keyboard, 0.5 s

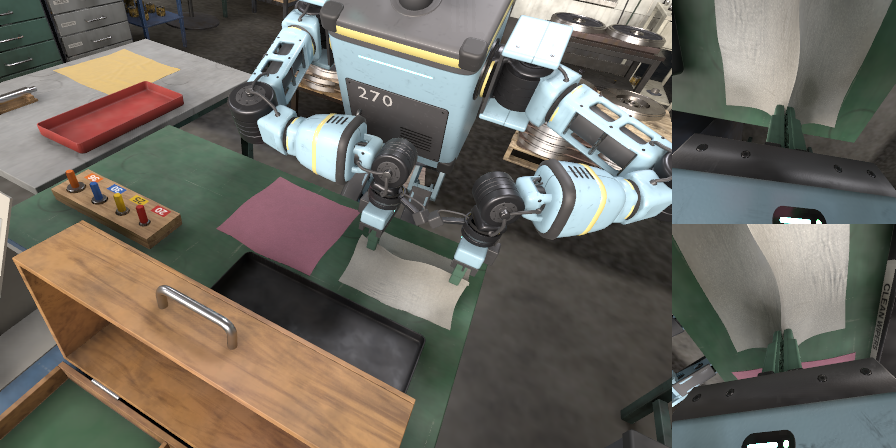R 145 585 581, -1 100 1, -47 0 -88, 2. L 311 584 499, -1 100 0, 47 0 89, 2. Base. Camera 634, 7 68 73, 99 -11 0

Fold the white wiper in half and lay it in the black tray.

R> a5 r90 s6 k3 j2 L> a5 r90 s7 k3 j2
